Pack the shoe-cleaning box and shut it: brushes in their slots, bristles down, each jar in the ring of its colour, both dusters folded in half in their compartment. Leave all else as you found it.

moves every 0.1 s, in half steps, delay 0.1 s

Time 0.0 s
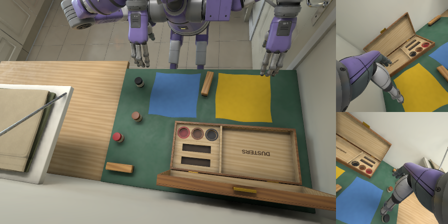C567 R459624362500600500482500402096t515488623i521606624m504606625r487607622e394605397 L559637351500600500518500598096t515512623i521394624m504394625r487393622e604621430

hold
B501498504
B502492515
B504484530
B507477543
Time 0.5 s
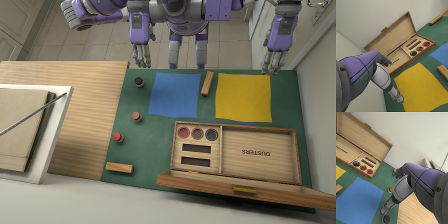C567 R460624361500600500485500401096t515488623i521606624m504606625r487607622e394605396 L561638353500600500515500599096t515512623i521394624m504394625r487393622e603621432

B509472554
B510469559
B510469560
B509470557
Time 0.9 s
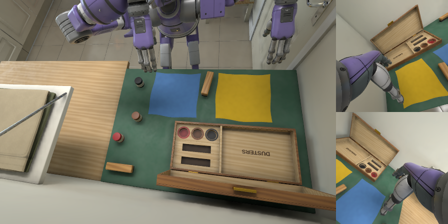C567 R464624356500600500501500400096t515488623i521606624m504606625r487607622e394605381 L565637364500600500499500600096t515512623i521394624m504394625r487393622e595621448

B508474551
B506480540
B504488524
B502494511
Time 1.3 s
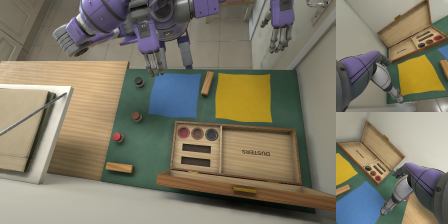C567 R468624352500600500515500401096t515488623i521606624m504606625r487607622e396605366 L567637374500600500485500599096t515512623i521394624m504394625r487393622e584621463

hold
hold
B500500500
L503500501
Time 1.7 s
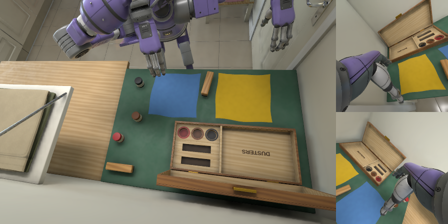C567 R469624352500600500516500401096t515488623i521606624m504606625r487607622e396605364 L567637375500600500484500599096t515512623i521394624m504394625r487393622e582621464

L505502502
L510506505498498501500
L515508507499496503500
L519510510499494503500
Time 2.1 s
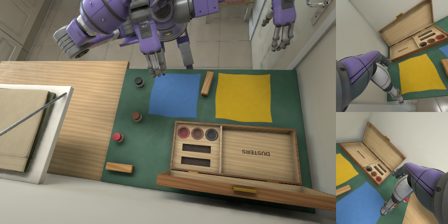C567 R469624352500600500516500401096t515488623i521606624m504606625r487607622e396605364 L569638376500600499483501599096t515512623i521394624m504394625r487393622e583622465

L523514510499494503500e506528511
L526516512499496503500e509536507
L526520512499496503500e508538505
L523522509499496503500e508538503
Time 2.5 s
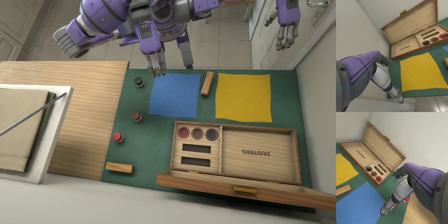C567 R469624352500600500516500401096t515488623i521606624m504606625r487607622e396605364 L573641378497600498480501598096t515512623i521394624m504394625r487393622e584628467

L520524507e508538499
L519526504501498502500e509540496
L515526499e511542489
L511526496501500502500e510538486
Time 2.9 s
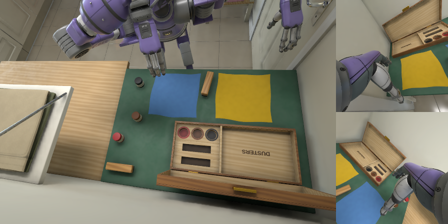C567 R469624352500600500516500401096t515488623i521606624m504606625r487607622e396605364 L578647380495600498478501597096t515512623i521394624m504394625r487393622e585636468

L508522493500502500500e509534484
L505520492501504497500e508528482
L500518489501504497500e509526477
L499514487501504497500e509524477
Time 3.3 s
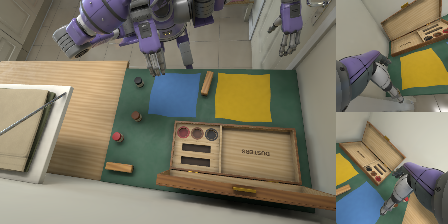C567 R469624352500600500516500401096t515488623i521606624m504606625r487607622e396605364 L579651378496600498480501598096t515512623i521394624m504394625r487393622e587644465

L498510488503504497500e509518477
L498508490502504495500e506508481
L498506490500504496500e506508487
L499504492500502496500e504506488
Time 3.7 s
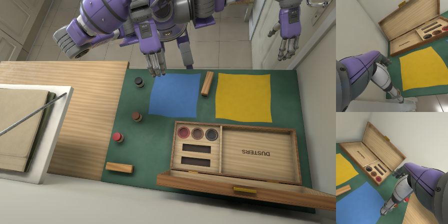C567 R469624352500600500516500401096t515488623i521606624m504606625r487607622e396605364 L579654376498600500483500598096t515512623i521394624m504394625r487393622e589647460

L498504494501502497500e503502490
L499502496e502500493
Le500500496
L499500498
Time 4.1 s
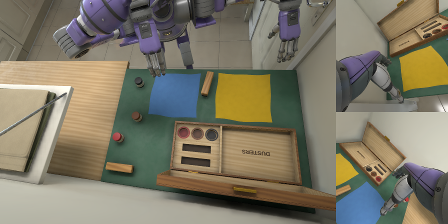C567 R469624352500600500516500401096t515488623i521606624m504606625r487607622e396605364 L579654374500600500484500599096t515512623i521394624m504394625r487393622e589648458

hold
L500500500
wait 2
Ri501500500r500495501
Rm501500500r500472499
Ri502500500m502500500r501440477
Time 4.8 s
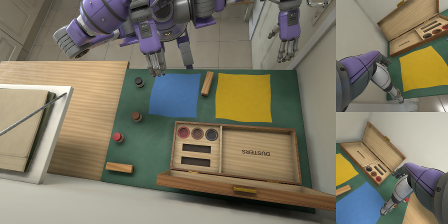C567 R469624352500600500516500401096t515488623i522605624m504606625r487603622e396605364 L579654374500600500484500599096t515512623i521394624m504394625r487393622e589648458

Rr502441452
Rr505467451
Rr502492468
Rr500500488
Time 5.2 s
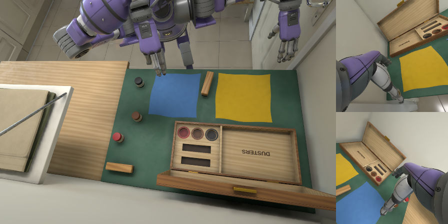C567 R469624352500600500516500401096t515488623i523606624m506606625r490540574e396605364 L579654374500600500484500599096t515512623i521394624m504394625r487393622e589648458

Rr500500495
R504506500500496500500t500504501i501493501m500496500
R515522505499488498500t500510501i501487501m500490500
R527540509497480497500t500511501i500486501m500488500r500500499
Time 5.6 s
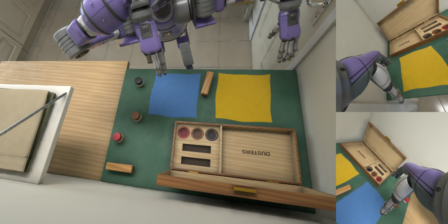C567 R469625352500600500518500402096t515490624i524601625m506604625r490540567e396605364 L579654374500600500484500599096t515512623i521394624m504394625r487393622e589648458

R537554512497472497500t500513500i500488500m500488500
R541562512497466497500t500512500i500489500m500488500
R544566513494464496500t500513500i500489500m500488500
R544566513494466496500t500506500i500496500m501489500
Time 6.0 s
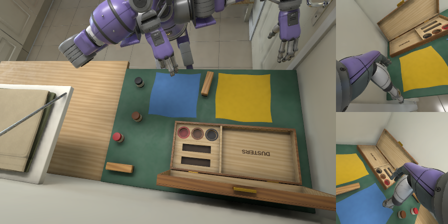C567 R477637355503600497539497408065t515506624i524585626m506588625r490540566e397611359 L579654374500600500484500599096t515512623i521394624m504394625r487393622e589648458

R544564513496466495500t500505500i500496500m501495500
R544566513496464495500t500501500i500499500m500499500
R544566513496464495500t500513499i499492499m500495499r500500499e507546480
R544568513496466495500t500502500i500499500m500498500r500499500e511544483
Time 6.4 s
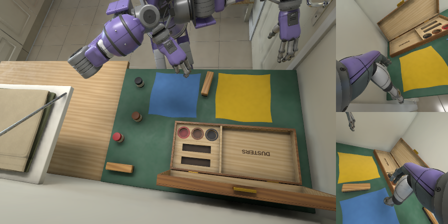C567 R487651358507600495561492421053t515512624i524580626m506581625r490540566e399621354 L579654374500600500484500599096t515512623i521394624m504394625r487393622e589648458

R543564511496466495500t500510499i500495499m500494499r500500499
R545566513496464495500t500496500i500503500m500501500r500500501
R544566513494464496500
R544566513494466496500
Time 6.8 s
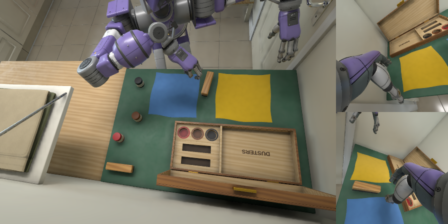C567 R497666361511599494579488440044t515518624i523577625m506577625r490540566e402632350 L579654374500600500484500599096t515512623i521394624m504394625r487393622e589648458

R543564511497466497500
R545566513497468497500
R547568512497474497500
R546566515499482496500
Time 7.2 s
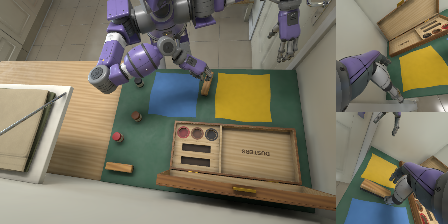C567 R506680364514599494591484461049t515514624i523579625m506579625r490540566e406643348 L579654374500600500484500599096t515512623i521394624m504394625r487393622e589648458

R541556512499490496500
R529536508499496498500
R514516503
R503506501
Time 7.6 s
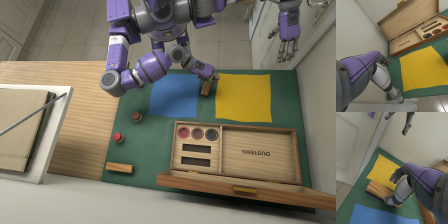C567 R514690366516599494593483468049t515514624i523579625m506579625r490540566e413652347 L579654374500600500484500599096t515512623i521394624m504394625r487393622e589648458

hold
hold
R497516497500498500500
R492532495
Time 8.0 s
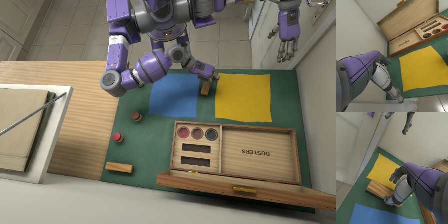C567 R514690366517598494593482468049t515514624i523579625m506579625r490540566e413652347 L579654374500600500484500599096t515512623i521394624m504394625r487393622e589648458

R494536496
R497534499
R500520500
hold
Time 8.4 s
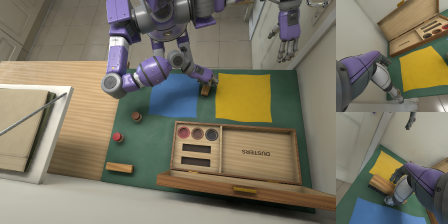C567 R513698365517598495593483469049t515514624i523579625m506579625r490540566e412657348 L579654374500600500484500599096t515512623i521394624m504394625r487393622e589648458

hold
R500500500t500503500i500498500m500498500
Rt500509500i500492500m500492500
Rt500512500i500488500m500489500
Rt500502500i501500500m500499500
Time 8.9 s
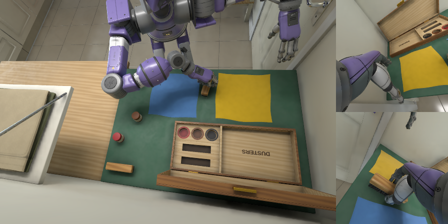C567 R513698365517598495593483469040t515519624i523574625m506574625r490540566e412658348 L579654374500600500484500599096t515512623i521394624m504394625r487393622e589648458

Rt501508498i500497499m500497499r500500498
Rt501516496i499494498m499494498r500500497
Rt502525493i499487497m499488496r500500497
Rr500500497
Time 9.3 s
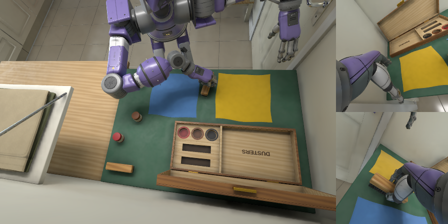C567 R513698365517598495593483469030t515526623i523571625m506571624r490540564e412658348 L579654374500600500484500599096t515512623i521394624m504394625r487393622e589648458

Ri499488498m500489497r500500497
Rm500488497r500500497
Rr500500497
R500496500r500501497
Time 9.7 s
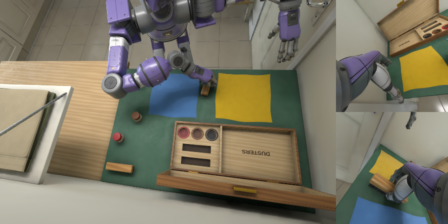C567 R513698365517598495593483469029t515526624i524570625m506570625r490540561e412658348 L579654374500600500484500599096t515512623i521394624m504394625r487393622e589648458

R500470500
R499440496r500501498
R494422479500508500500
R490420457500518500500t502523493r500501498e492440501
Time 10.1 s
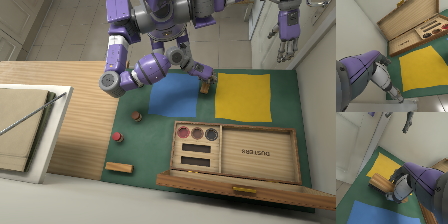C567 R513690365516598495593483468029t515526624i524570625m506570625r490542558e412654347 L579654374500600500484500599096t515512623i521394624m504394625r487393622e589648458

R486444430500528500500e488458502
R483478417500536500500e484480502
R480496409501540502500e490492502
R480498409501538502500
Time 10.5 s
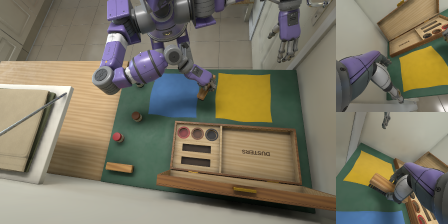C567 R510680349515599491584483448029t515526624i524570625m506570625r490542556e409645347 L579654374500600500484500599096t515512623i521394624m504394625r487393622e589648458

R483500410500538500500
R482502406500540500500
R480500409500538500500
R481498411498538501500
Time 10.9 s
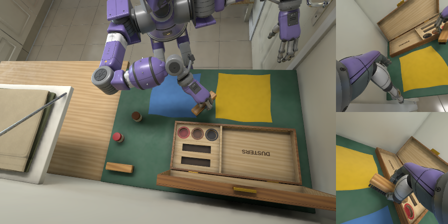C567 R506680329511599489565484426029t515526624i524570625m506570625r490542556e409645347 L579654374500600500484500599096t515512623i521394624m504394625r487393622e589648458

R482498408498538501500
R482500406500538500500
R482500408500540500500
R482500408500540500500
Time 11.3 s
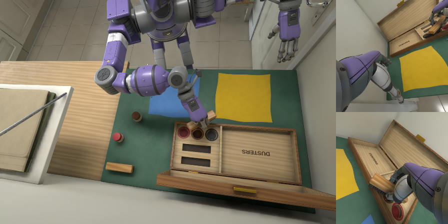C567 R502680309507599486542485411029t515526624i524570625m506570625r490542556e412644347 L579654374500600500484500599096t515512623i521394624m504394625r487393622e589648458

R483500410498538501500
R483500410498538501500
R482498408500538500500
R482502408500538500500
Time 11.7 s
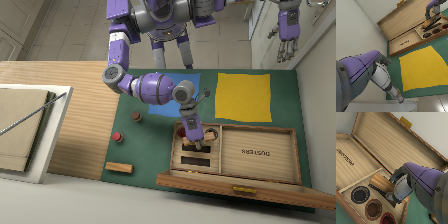C567 R498680289503599485515485402029t515526624i524570625m506570625r490542556e421643347 L579654374500600500484500599096t515512623i521394624m504394625r487393622e589648458

R484514412498536501500
R487526426498532501500
R491542454498520501500
R497550482
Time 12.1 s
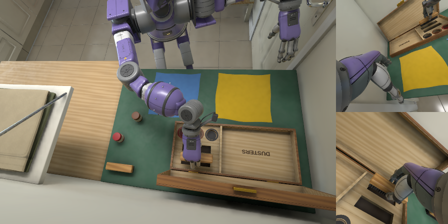C567 R495684272499599486490486402029t515526624i524570625m506570625r490542556e436644349 L579654374500600500484500599096t515512623i521394624m504394625r487393622e589648458

R500536496
hold
hold
hold
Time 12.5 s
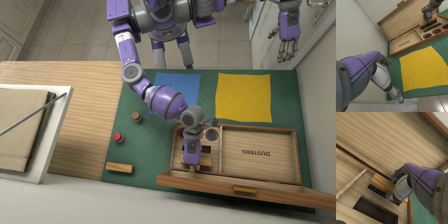C567 R495690271498599485489485402029t515526624i524570625m506570625r490542556e438647350 L579654374500600500484500599096t515512623i521394624m504394625r487393622e589648458

R500500500
R498502501503502501500
R497506499
R498506501503500501500
R498508501
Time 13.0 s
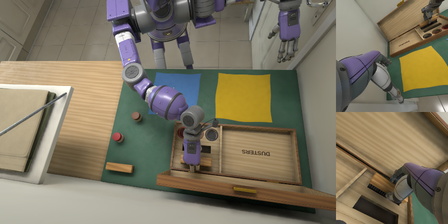C567 R494691271498599486488486402029t515526624i524570625m506570625r490542556e439648350 L579654374500600500484500599096t515512623i521394624m504394625r487393622e589648458

R498508501
R499510498
R500510500
R500512500
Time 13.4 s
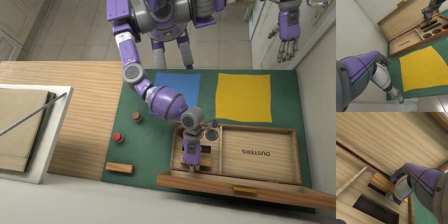C567 R494692271498599487489487402029t515526624i524570625m506570625r490542556e439648350 L579654374500600500484500599096t515512623i521394624m504394625r487393622e589648458

R500500500
hold
hold
hold
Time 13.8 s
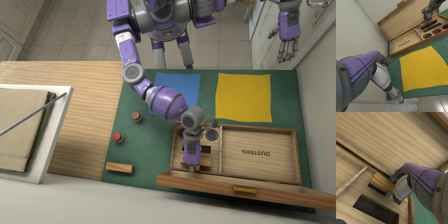C567 R494692271498599487489487402029t515526624i524570625m506570625r490542556e439648350 L579654374500600500484500599096t515512623i521394624m504394625r487393622e589648458

hold
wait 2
R500498500
R500496500501502502500
R499498498
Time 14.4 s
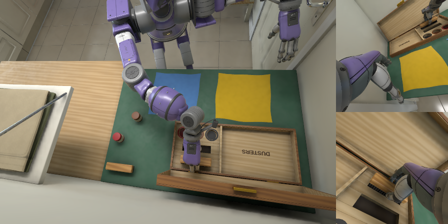C567 R494692271497599487488487402029t515526624i524570625m506570625r490542556e439648350 L579654374500600500484500599096t515512623i521394624m504394625r487393622e589648458

R502504499
R500510500
R500510500
R500510500
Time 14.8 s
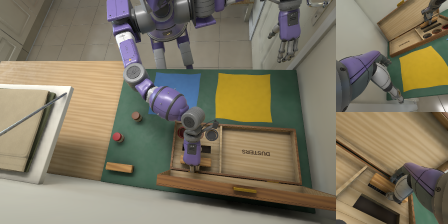C567 R494693271497599487488487402029t515526624i524570625m506570625r490542556e440649350 L579654374500600500484500599096t515512623i521394624m504394625r487393622e589648458

R501510502
R500510500
R500510500
R500508500
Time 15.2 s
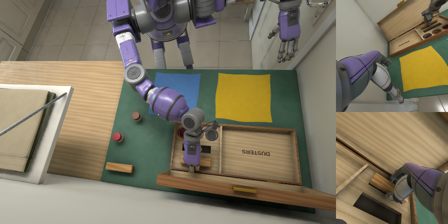C567 R494695271497599487488487402029t515526624i524570625m506570625r490542556e440650350 L579654374500600500484500599096t515512623i521394624m504394625r487393622e589648458

hold
R500500500
hold
Rt501519495i499490498m500491497r500501500
Rt500508498i500496499m500496499
Rt500499500i500501500m500501500r500499500
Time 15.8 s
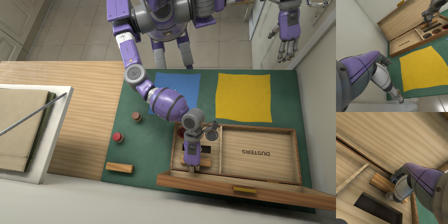C567 R494696271497599487488487402029t515526624i524570625m507570625r490543556e440650350 L579654374500600500484500599096t515512623i521394624m504394625r487393622e589648458

Rr500499500
Rt500499500i500502500m500502500
Rt500499500i500502500m500502500
L497500499
R500488500 L480500493
R500472500t500499500i500499500m500499500r500499502 L453500484
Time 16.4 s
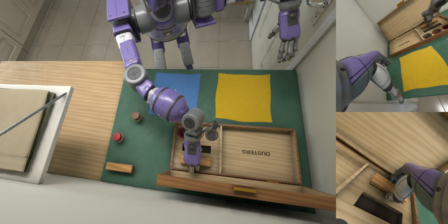C567 R494696271497599487488487402035t515523624i524573625m507573625r490542556e440650350 L578654374500600500484500599096t515512623i521394624m504394625r487393622e589648458

R500454500t500498500i500499500m500499500r500499505 L427500472
R500444500r500499505 L410500466
R500448500r500499506 L400500463
R500460500r500499505 L400500463
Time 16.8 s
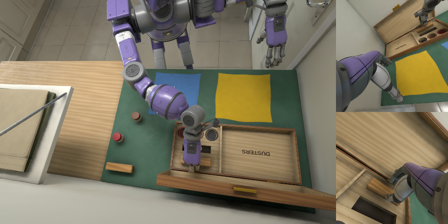C567 R494687271497599487488487402035t515522624i524572625m507572625r490541560e440645350 L564654369500600500484500599096t515512623i521394624m504394625r487393622e591645450

R500476500r500500504 L400500461
L400500463e486462407
Rr500500501 L400498463e479458405
L400498463
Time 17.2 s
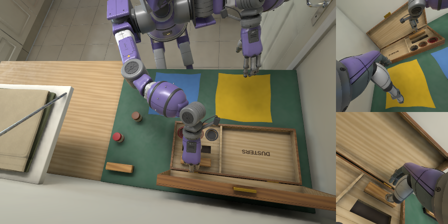C567 R494682271497599487488487402036t515521624i524572625m507572625r490540565e441643350 L543654360500600500484500599096t515512623i521394624m504394625r487393622e590638430

L403500464
L403500464
L400500463e442464404
L403500464e438464415
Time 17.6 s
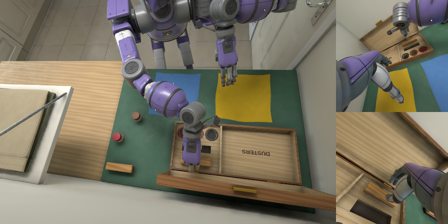C567 R494682271497599487488487402036t515521624i524572625m507572625r490540566e441643350 L522654352500600500484500599096t515512623i521394624m504394625r487393622e582630408

L416500470
L438500477
L465500486
L490500495
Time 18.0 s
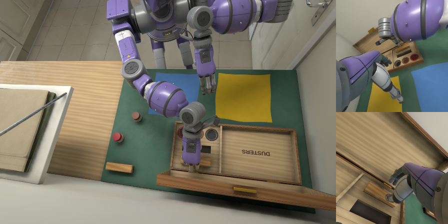C567 R494682271497599487488487402036t515521624i524572625m507572625r490540566e441643350 L504654345500600500484500599096t515512623i521394624m504394625r487393622e570624393

hold
hold
L500500500
B500503499
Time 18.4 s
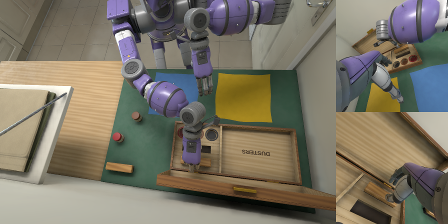C567 R494682271497599487488487402036t515521624i524572625m507572625r490540566e441643350 L503654344500600500484500599096t515512623i521394624m504394625r487393622e569623391

B499509496
B498516493
B497522490
B497528487
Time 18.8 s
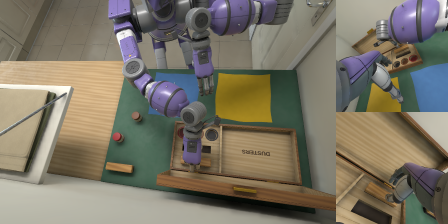C567 R495682272497599487487487402036t515521624i524572625m507572625r490540566e443643352 L504654345500600500485500599096t515512623i521394624m504394625r487393622e572623391

B497532485
B497534485
B496534485
B496532485
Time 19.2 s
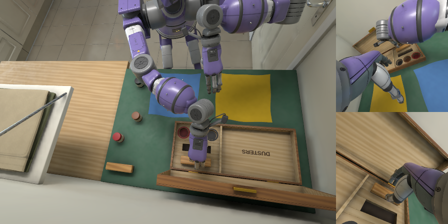C567 R501682274496599487483487402036t515521624i524572625m507572625r490540566e451643356 L513654346500600500489500599096t515512623i521394624m504394625r487393622e582623390

B497529486
R497500499 B498525489
B498519492
B499511494
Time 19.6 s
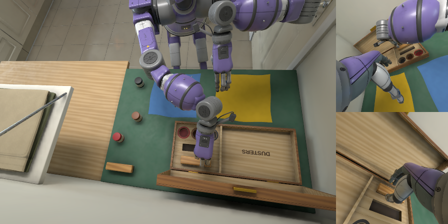C567 R506682275495599488479487403036t515521624i524572625m507572625r490540566e459643359 L521654348499600500493500600096t515512623i521394624m504394625r487393622e591623388

B499504497
hold
hold
hold
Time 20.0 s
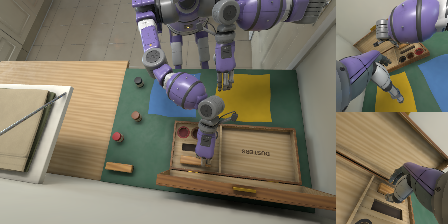C567 R506682276495599488478487403036t515521624i524572625m507572625r490540566e461643360 L522654348500600500494500600096t515512623i521394624m504394625r487393622e593624388

hold
hold
hold
R472500504t500494500i500506500m500506500
R442500509500498500500t500493500i500507500m500507500
